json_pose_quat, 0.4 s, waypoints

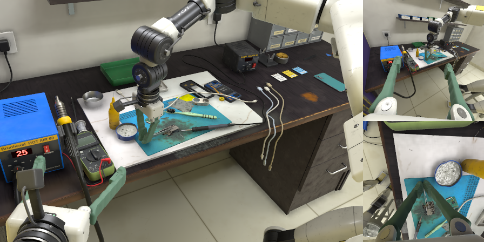R 616 -140 794, 5 -4 -100, 83 -56 6, 1. L 578 295 1072, 21 -95 -21, -98 -21 -5, 124. Camera 330 668 1517, 17 -78 -60, -96 -27 8
{"right": {"position": [0.616, -0.140, 0.794], "rotation": [0.028, 0.883, 0.469, 0.014], "gripper": 0.001}, "left": {"position": [0.578, 0.295, 1.072], "rotation": [0.382, 0.595, -0.501, 0.500], "gripper": 0.124}}

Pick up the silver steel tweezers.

{"right": {"position": [0.615, -0.139, 0.790], "rotation": [0.030, 0.883, 0.468, 0.014], "gripper": 0.000}}
